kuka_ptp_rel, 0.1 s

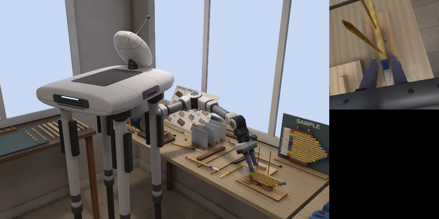R joints 24 98 92 102 90 57 -16, 328 -594 891, -19 -46 -87, -93 38 0, 26. Torso joints 573. Base. Camera -1072 -856 1665, 83 45 -33, 48 -88 -1

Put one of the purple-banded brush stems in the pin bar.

PTP_REL {A1 -1.59, A2 -0.98, A3 -2.03, A4 0.05, A5 -4.14, A6 1.90, A7 9.39}
